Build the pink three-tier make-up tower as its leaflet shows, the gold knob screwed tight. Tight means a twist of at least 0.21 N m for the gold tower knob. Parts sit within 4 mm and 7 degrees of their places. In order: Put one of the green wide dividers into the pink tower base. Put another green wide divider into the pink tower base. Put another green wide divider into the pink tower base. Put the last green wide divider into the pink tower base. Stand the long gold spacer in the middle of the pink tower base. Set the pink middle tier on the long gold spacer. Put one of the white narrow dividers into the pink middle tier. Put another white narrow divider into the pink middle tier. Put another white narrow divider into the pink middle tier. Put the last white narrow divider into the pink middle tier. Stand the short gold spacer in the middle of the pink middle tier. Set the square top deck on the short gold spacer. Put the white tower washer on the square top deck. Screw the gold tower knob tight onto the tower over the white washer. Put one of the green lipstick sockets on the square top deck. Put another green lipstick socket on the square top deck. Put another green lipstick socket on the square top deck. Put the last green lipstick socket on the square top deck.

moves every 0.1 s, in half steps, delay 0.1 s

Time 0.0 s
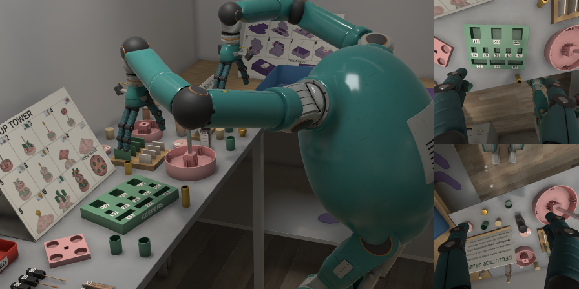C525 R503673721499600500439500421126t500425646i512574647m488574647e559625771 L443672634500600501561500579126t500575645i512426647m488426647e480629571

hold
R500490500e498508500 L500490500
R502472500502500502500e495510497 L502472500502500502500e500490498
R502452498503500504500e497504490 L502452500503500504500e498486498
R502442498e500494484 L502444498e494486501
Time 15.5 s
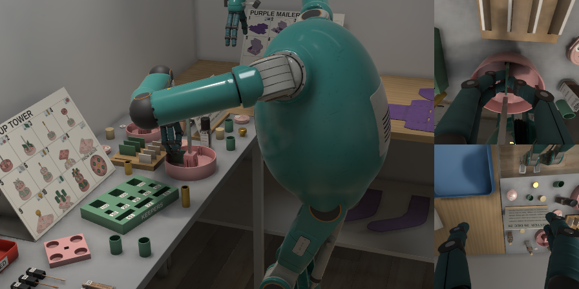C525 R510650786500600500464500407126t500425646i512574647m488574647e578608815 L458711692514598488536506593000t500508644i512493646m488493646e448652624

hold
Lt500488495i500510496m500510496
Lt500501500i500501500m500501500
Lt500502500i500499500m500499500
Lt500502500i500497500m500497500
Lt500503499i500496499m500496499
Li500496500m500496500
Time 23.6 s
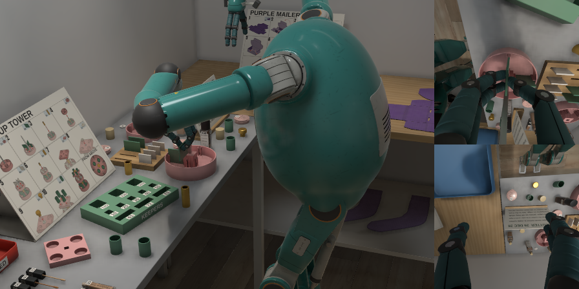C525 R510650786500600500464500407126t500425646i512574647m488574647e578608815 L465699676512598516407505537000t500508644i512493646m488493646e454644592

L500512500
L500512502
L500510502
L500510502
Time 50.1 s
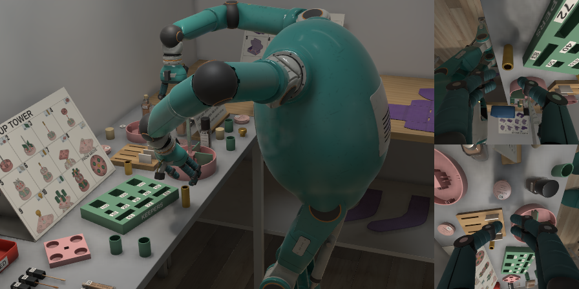C525 R457690720499599484591495459013t500484645i512514647m488514647e506630788 L468703631525585547411500547036t500527645i512474646m488474646e493610557

R493442612508526501500
R517444611508530501500e556458550
R540446607507532503500
R559450598505532503500
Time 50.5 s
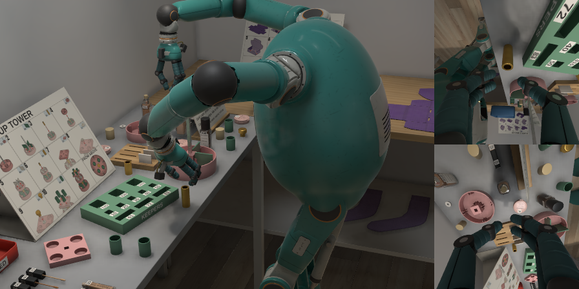C525 R453677747496600491581498441013t500484645i512514647m488514647e515623797 L467703631525585547411500547036t500527645i512474646m488474646e493610557

R578454587503530504500
R589454580502528502500
R597454568502526500500
R602452561502524498500e610466532
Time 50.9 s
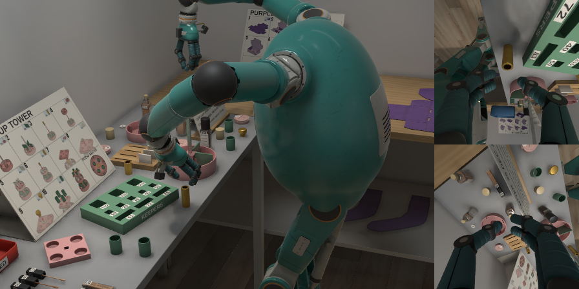C525 R468666767492600494566501425013t500484645i512514647m488514647e536617810 L468703632525585547411500547036t500527645i512474646m488474646e493610557

R605452555501522494500e610464522
R606452549503520491500
R604452545504518489500
R597462540504518489500
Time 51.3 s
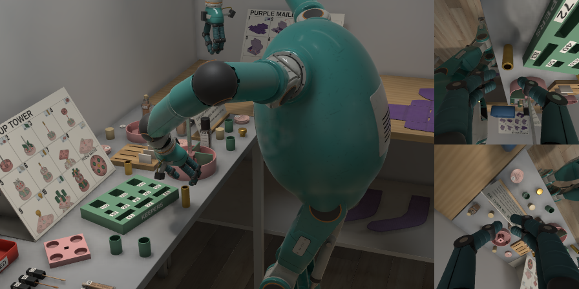C525 R490656779493600497552501415013t500484645i512514647m488514647e560610815 L468703632525585547411500547036t500527645i512474646m488474646e493610557

R577476531503514491500
R556490520501510494500
R530498510
hold
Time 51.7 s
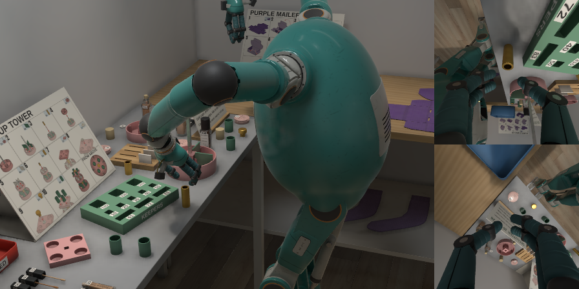C525 R508650786499600500543500410013t500484645i512514647m488514647e576607814 L468703631525585547411500547036t500527645i512474646m488474646e493610557

hold
R498500500500500498500
hold
hold
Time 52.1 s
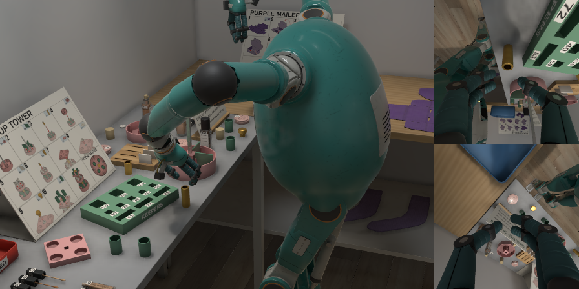C525 R509650786500600500542500409013t500484645i512514647m488514647e578607814 L468703631525585547411500547036t500527645i512474646m488474646e493610557

L498516500
L496534503
L496540503
L500534500
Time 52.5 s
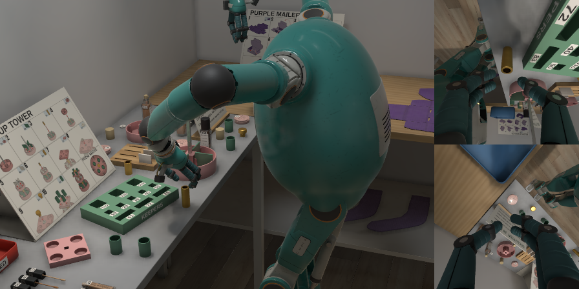C525 R509650786500600500542500409013t500484645i512514647m488514647e577607814 L467706632525585547411500547036t500527645i512474646m488474646e491613557

L500530498
L500526500
L500516500
hold
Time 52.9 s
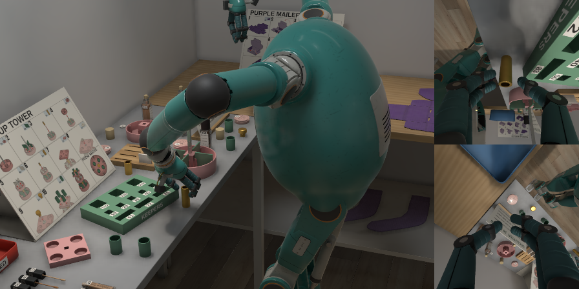C525 R509650786500600500542500409013t500484645i512514647m488514647e577607814 L467713632525585547411500547036t500527645i512474646m488474646e489618557

hold
L502500500
Lt500496500i500504500m500504500
Lt500495500
Li500504500m500504500
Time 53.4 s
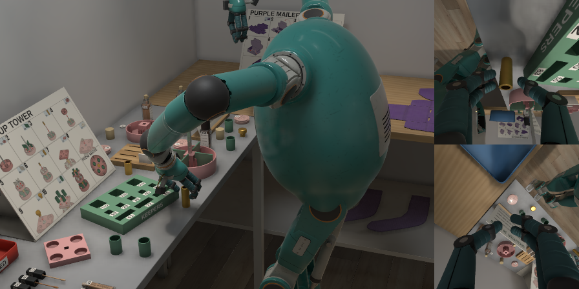C525 R509650786500600500542500409013t500484645i512514647m488514647e577607814 L467713632525585547411500547035t500527645i512475646m488475646e489618557

Lt500495500i500504500m500504500
Lt500495500i500504500m500504500
Lt500495500i500504500m500504500
Lt500495500i500504500m500504500
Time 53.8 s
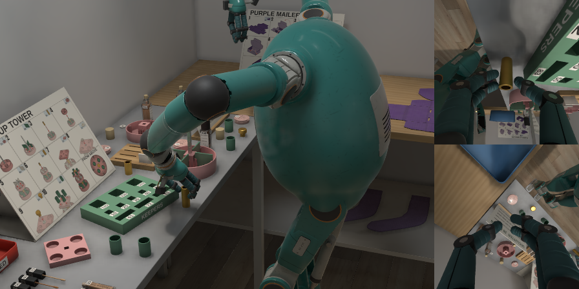C525 R509650786500600500542500409013t500484645i512514647m488514647e577607814 L467713632525585547411500547024t500521645i512480646m488480646e489618557

Lt500495500i500504500m500504500
Lt500501500i500501500m500504500
Lt500501500i500499500m500505500
Lt500494498i500504499m500503499
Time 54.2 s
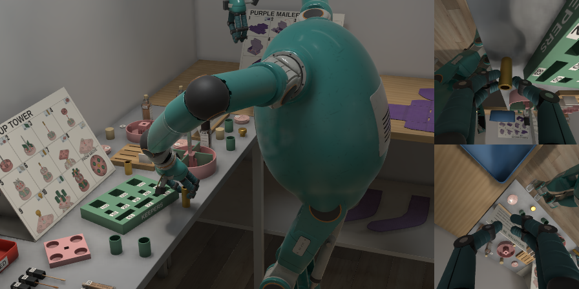C525 R509650786500600500542500409013t500484645i512514647m488514647e577607814 L467713632525585547411500547018t500517646i512482647m488483647e489618557

Lt500485494i500509497m500507497
L498496500t500485494i500510497
L498474502t500486494i500511496m500508496
L497448507i500513496m500508497
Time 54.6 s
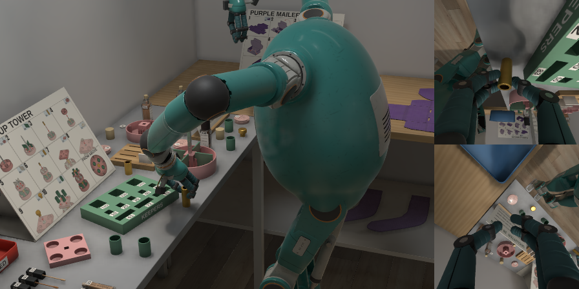C525 R509650786500600500542500409013t500484645i512514647m488514647e577607814 L467713632525585547411500547014t500515645i512482647m488485646e489618557

L496422515500502498500i500513495
L494402525
L493392537500500498500
L496392551499500496500t500486494i500514495m500509497
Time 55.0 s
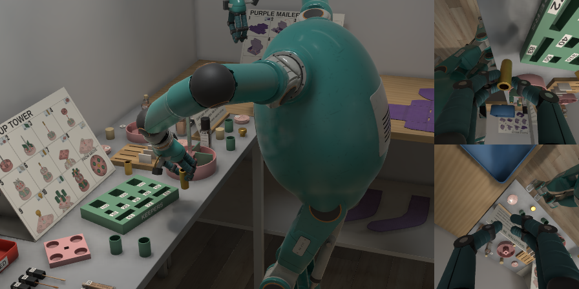C525 R509650786500600500542500409013t500484645i512514647m488514647e577607814 L466698635525585547412500547013t500514644i512482646m488486646e492611558

L498400569t500484493i500515494m500510496
L500408583501502496500t500482492i500517493m500512495
L502418593501504496500i500518493e431540527
L503426599
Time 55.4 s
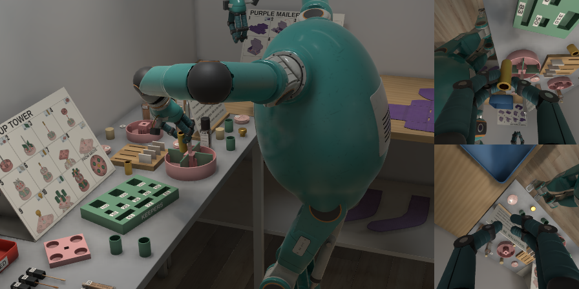C525 R509650786500600500542500409013t500484645i512514647m488514647e577607814 L466678646527585546412502547013t500514644i512482646m488486645e489612559

L503426603501504506500
L503428599500502510500
L505436598501502508500
L506452596502502502500
